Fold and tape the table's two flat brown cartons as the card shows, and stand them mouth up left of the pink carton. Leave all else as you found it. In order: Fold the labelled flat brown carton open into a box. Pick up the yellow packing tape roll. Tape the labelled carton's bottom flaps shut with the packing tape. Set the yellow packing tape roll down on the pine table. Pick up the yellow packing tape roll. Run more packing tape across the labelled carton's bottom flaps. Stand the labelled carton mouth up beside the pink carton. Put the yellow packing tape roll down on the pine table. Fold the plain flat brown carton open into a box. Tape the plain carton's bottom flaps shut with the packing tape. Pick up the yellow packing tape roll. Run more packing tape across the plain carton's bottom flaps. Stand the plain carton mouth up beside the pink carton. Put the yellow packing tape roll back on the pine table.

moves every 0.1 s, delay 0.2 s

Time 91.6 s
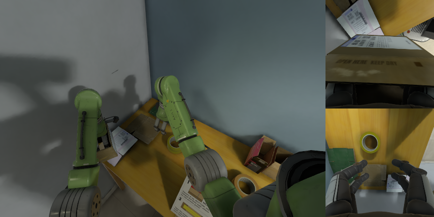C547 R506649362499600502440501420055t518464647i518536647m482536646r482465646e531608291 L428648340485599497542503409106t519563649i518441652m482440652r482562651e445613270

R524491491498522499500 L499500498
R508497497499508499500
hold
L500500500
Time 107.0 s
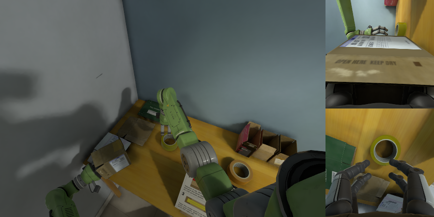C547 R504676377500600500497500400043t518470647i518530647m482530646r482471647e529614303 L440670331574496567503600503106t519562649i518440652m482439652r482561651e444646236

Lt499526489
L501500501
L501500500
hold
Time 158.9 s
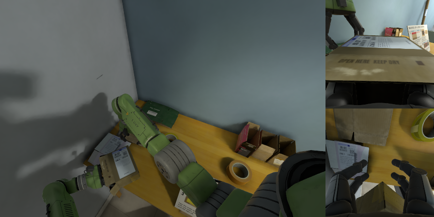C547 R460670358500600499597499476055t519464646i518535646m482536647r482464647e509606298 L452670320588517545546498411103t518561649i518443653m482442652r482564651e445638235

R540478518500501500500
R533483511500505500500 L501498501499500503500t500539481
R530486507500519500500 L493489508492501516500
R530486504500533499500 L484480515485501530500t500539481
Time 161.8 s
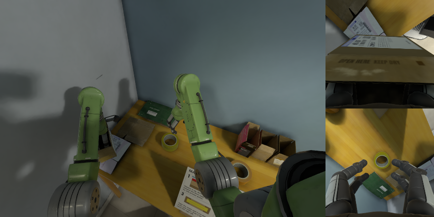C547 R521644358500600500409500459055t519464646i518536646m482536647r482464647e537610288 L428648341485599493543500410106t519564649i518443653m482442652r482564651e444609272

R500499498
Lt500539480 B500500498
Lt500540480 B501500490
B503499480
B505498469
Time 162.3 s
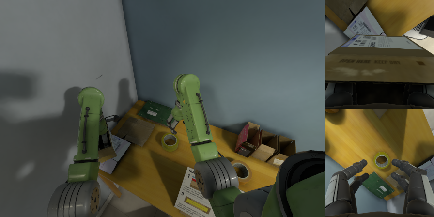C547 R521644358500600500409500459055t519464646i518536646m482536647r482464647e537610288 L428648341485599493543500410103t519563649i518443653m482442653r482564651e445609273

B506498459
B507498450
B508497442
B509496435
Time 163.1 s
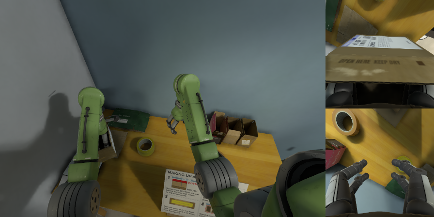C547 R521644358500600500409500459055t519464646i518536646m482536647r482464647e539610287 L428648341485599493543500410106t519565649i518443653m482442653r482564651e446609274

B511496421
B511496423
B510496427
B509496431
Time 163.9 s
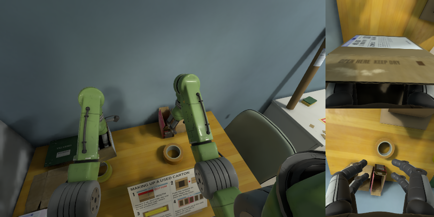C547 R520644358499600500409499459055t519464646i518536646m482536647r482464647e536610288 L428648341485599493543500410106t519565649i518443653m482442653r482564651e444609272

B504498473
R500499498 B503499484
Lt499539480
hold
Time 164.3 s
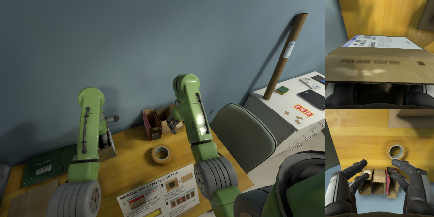C547 R520644358500600500409500459055t519464646i518536646m482536647r482464647e537610288 L428648341485599493543500410103t518562649i518443653m482442653r482564651e445609272

Lt499539480
hold
hold
hold
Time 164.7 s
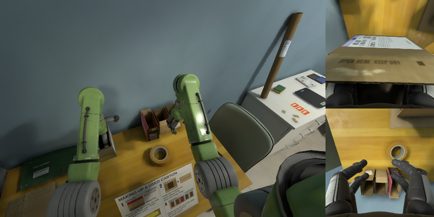C547 R521644358500600500409500459055t519464646i518536646m482536647r482464647e537610288 L428648341485599493543500410106t518565649i518443653m482442653r482564651e445609272

Re500499501 L494518514e497505513
L487537530
L483545538
L482546539
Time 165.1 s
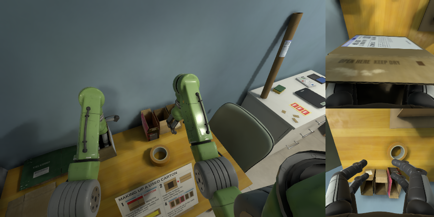C547 R520644358500600500409500459055t519464646i518536646m482536647r482464647e536609288 L427651344485599492543500410106t518565649i518443653m482442653r482564651e444610275

L483548536502501500500
L486548531
L491546520t499537480
L496542509
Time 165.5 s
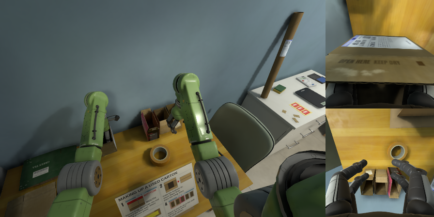C547 R521644358500600500409500459055t519464646i518536646m482536647r482464647e537609287 L419675361486599491543497410106t518565649i518443653m482442653r482564651e439612292

L498531502
L499519499
L500510499
L501506498t500519491i500465483m500465483r500529485
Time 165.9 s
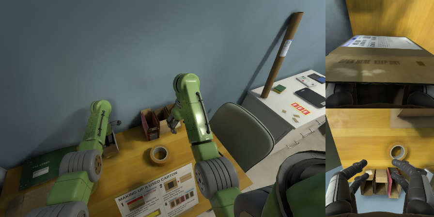C547 R521644358500600500409500459055t519464646i518536646m482536647r482464647e537609287 L417690366485599491542498409106t518565649i518443653m482442653r482564651e438612296

Lt500502497i500485492m500486492r500508494
L500501499t500495498i500494494m500494494r500500496
L500500499t500493498i500497495m500498495r500499496
Lt500493499i500501497m500502497r500498497
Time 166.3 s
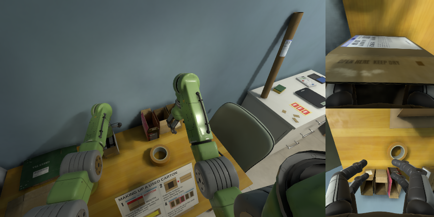C547 R521644358500600500409500459055t519464646i518536646m482536647r482464647e537609287 L417693366485599493542499409103t518561649i518443651m482441651r482561650e438613296

Lt500498500i500497498m500498498r500503498
Lt500499500i500500499m500501499r500501499
Lt500496500i500507499m500508500r500493499
Lt500480499i500529497m500529497r500471496
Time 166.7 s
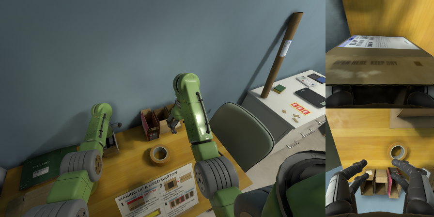C547 R521644358500600500409500459055t519464646i518536646m482536647r482464647e537609288 L417693366485599492542499409092t518555647i518447648m482446647r482551648e438613296

Lt500467496i500546491m500547491r500454490
Lt500503500i500497500m500497500r500503500
L500497498t500509500i500487501m500486501r500513502
L500494499t500508501i500484503m500484503r500518504
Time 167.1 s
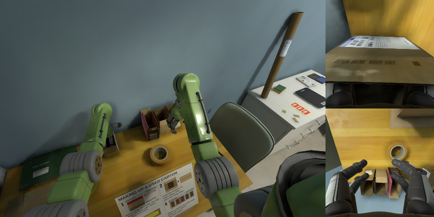C547 R521644358500600500409500459055t519464646i518536646m482536647r482464647e537609287 L417693366485599493542500409035t518530645i518479644m482479644r482519643e438613296

L500490499t500494500r500504500
L500484498t500499500m500503500r500499500
L500474498t500499500i500499500m500499500r500501500
L500466498r500502500
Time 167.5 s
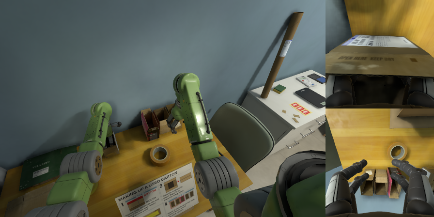C547 R521644358500600500409500459055t519464646i518536646m482536647r482464647e537609287 L417690366485599493542500409060t518539647i518463647m482462647r482537647e438613295

L500462499
L501460499
L501459499
R498501498500498500500 L501462498499501500500i500501500m500501500r500499500
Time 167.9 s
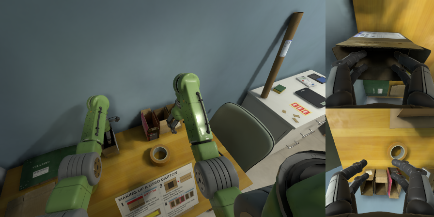C547 R521644358500600500409500459055t519464646i518536646m482536647r482464647e537609288 L417676366485599494542501409062t518540647i518462647m482461647r482539647e439610293

R487510495500485500500 L507472494499507500500t500499500
R475521492500472500500e493508495 L513483489500514499500
R470526490500466500500e492509494 L516488487500517499500
R469525490501466501500e492511495 L516489487499517499500t500499500
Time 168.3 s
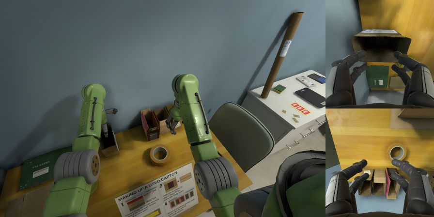C547 R518646357500600500413500450055t519464646i518536646m482536647r482464647e536610287 L418662365485599494538500407061t518539647i518462647m482462647r482538647e439607292

R468526490501465501500e492511495 L516490487499517499500
R469526490501465501500 L516489488500517499500
R469525490500466501500 L516489488499517499500
R471524491500468500500 L515490488499516499500
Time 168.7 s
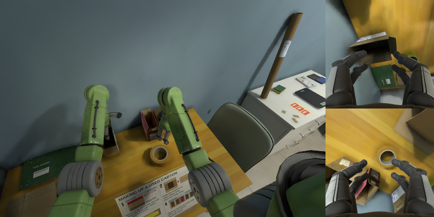C547 R503660353500600500455500411055t519464646i518536646m482536647r482464647e532616284 L426658360485599499510501400060t518538647i518462647m482462647r482538647e444612284

R482514494501479501500 L509493492500510499500
R494504497
L501499499499500500500
hold
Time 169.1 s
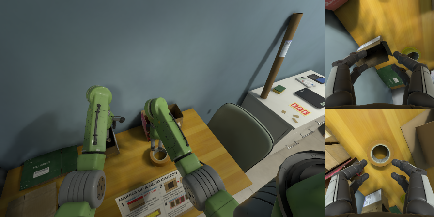C547 R493668351500600500491500400055t519464646i518536646m482536647r482464647e529618283 L431655356486599502491501400060t518538647i518462647m482462647r482538647e445613280

hold
hold
hold
B500501503
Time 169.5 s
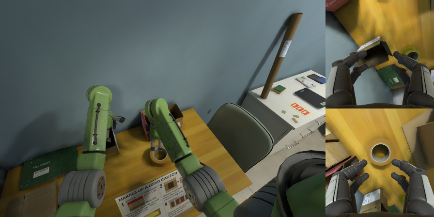C547 R493668351500600500491500400055t519464646i518536646m482536647r482464647e529618283 L431655356486599501491500400060t518538647i518462647m482462647r482538647e445612281

B499505513
B497511528
B496517542
B495522553
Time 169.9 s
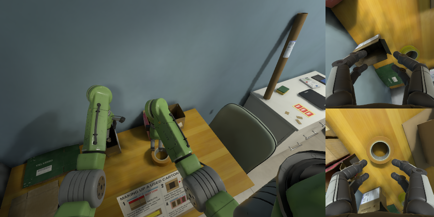C547 R493668350499600500491500400055t519464646i518536646m482536647r482464647e529618282 L430655356486599501491500400060t518538647i518462647m482462647r482538647e445612281

L496500497 B494526562
B493528568
B493529572
B493529572
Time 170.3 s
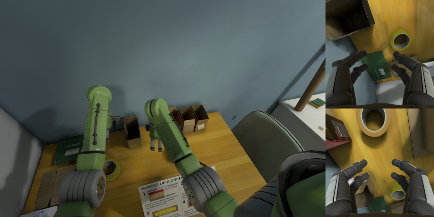C547 R493668350499600500491500400055t519464646i518536646m482536647r482464647e532618282 L431655356486599501491500400060t518538647i518462647m482462647r482538647e448612282

B493527569
B493525563
R501500499500500500500 B495522554
B496517542
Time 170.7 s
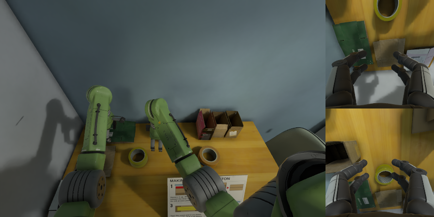C547 R494668350500600500491500400055t519464646i518536646m482536647r482464647e530618283 L431655356486599501491500400060t518538647i518462647m482462647r482538647e446613281

B497511528
B499505514
hold
hold
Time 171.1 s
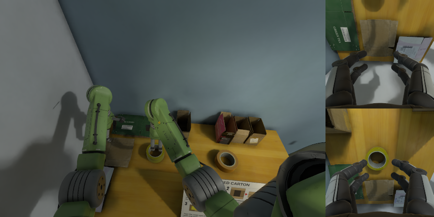C547 R494668351500600500491500400055t519464646i518536646m482536647r482464647e531618284 L432655356487599501491500400060t518538647i518462647m482462647r482538647e447613282

hold
hold
hold
hold
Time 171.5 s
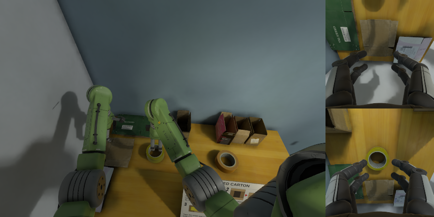C547 R493668350500600500491500400055t519464646i518536646m482536647r482464647e528618283 L431655356486599501491500400060t518538647i518462647m482462647r482538647e444612280

hold
hold
R484506502 L484511502
R466511504 L466523504
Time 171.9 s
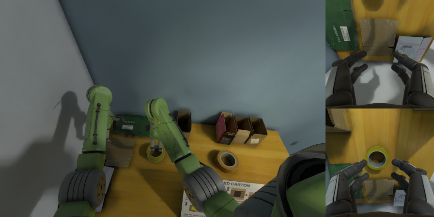C547 R493668351500600500491500400055t519464646i518536646m482536647r482464647e529618283 L431655356486599501491500400060t518538647i518462647m482462647r482538647e445613281

R458513504 L458528505
R458513504 L458529505501501500500
R459513504 L459528505
R460512503501501501500 L460527505
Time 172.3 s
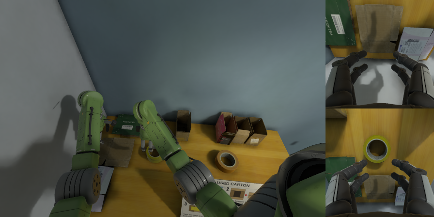C547 R477674353501600499491499400055t519464646i518536646m482536647r482464647e521619289 L415666358487599501491499400060t518538647i518462647m482462647r482538647e439616283

R461512503 L460526504
R463512504 L463525504
R477507502 L477515502501501501500
L492504500
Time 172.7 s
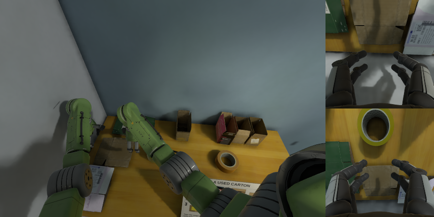C547 R462679354501600499490499400055t519464646i518536646m482536647r482464647e513618294 L400677360487599501491499400060t518538647i518462647m482462647r482538647e432617286

hold
R502498499
hold
hold
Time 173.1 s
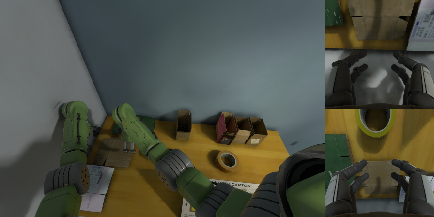C547 R458680355500600500490500400055t519464646i518536646m482536647r482464647e509617296 L396680361486599501490500401060t518538647i518462647m482462647r482538647e430617287

L500500500
R501500500
R501500500
hold
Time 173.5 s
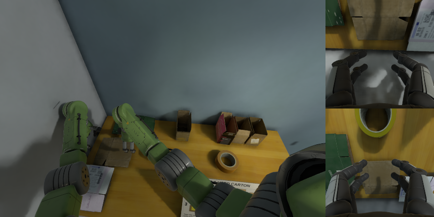C547 R458681355500600500490500400055t519464646i518536646m482536647r482464647e509617296 L396680361486599501490500401060t518538647i518462647m482462647r482538647e430617287

hold
hold
hold
R502509503510489499500 L497516499500499500500
R502519506519478498500 L494533499
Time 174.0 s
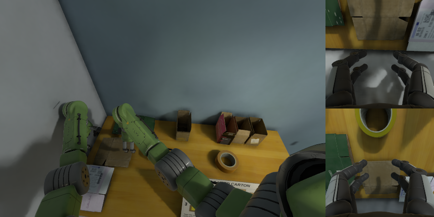C547 R458681355500600500490500400055t519464646i518536646m482536647r482464647e509617296 L396680361486599501490500401060t518538647i518462647m482462647r482538647e430617287

R503526505522474497500 L495537498
R503528505521476498500 L496534498
R502533503513485499500 L498533498501499500500
R500534502 L499530499
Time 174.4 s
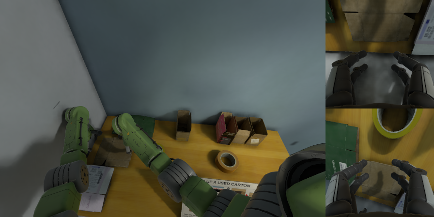C547 R459688358500598521516521404056t519464646i518536646m482536647r482464647e512624288 L394691361486599501491499400060t518538647i518462647m482462647r482538647e429618288

R499525501 L500522499
R498513500 L501513499
R499504499 L502505498
L502501497i500499500
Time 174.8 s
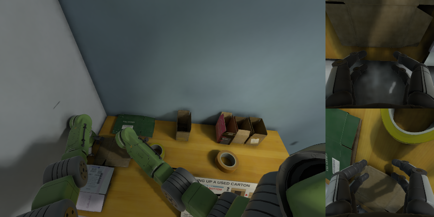C547 R458701360498595532529531409056t519464646i518536646m482536647r482464647e514629285 L393705361486599501492500400060t518538647i518462647m482462647r482538647e427617291

Li500498500
R501500499
hold
hold
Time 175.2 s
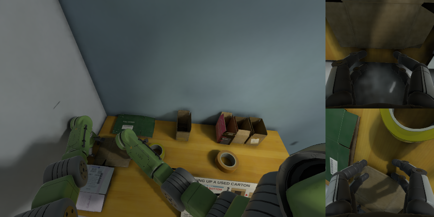C547 R458702360497595532529532410056t519464646i518536646m482536647r482464647e514630286 L393705361486599502492500400059t518538647i518462646m482462647r482538647e427617292

R494499500 L502501498i500499501
R488499501
R485499501 L502502498i500498501
R485498501
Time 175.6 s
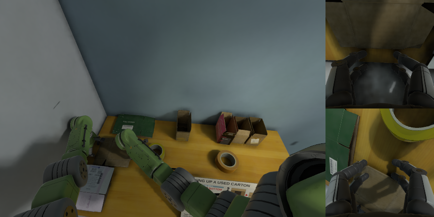C547 R457702360497595532529531409056t519464646i518536646m482536647r482464647e513629286 L393705361486599501492500400059t518538647i518463646m482462647r482538647e426617292

R488493501501500501500
R491490500m500494500
R493486500m500490500
R494484500m500488499
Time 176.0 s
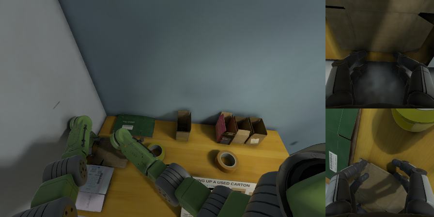C547 R452701360498595532530531410056t519464646i518536646m482544647r482464647e509627288 L392705362486599502491501400059t517538647i518462647m482462647r482538647e426617292

R496484500m500486499 Lt502501500
R498484500m500485499 L507502497t503501500
R501485500m500490499 L507501497499499498500
R502486500 L510500496499500496500t502501500
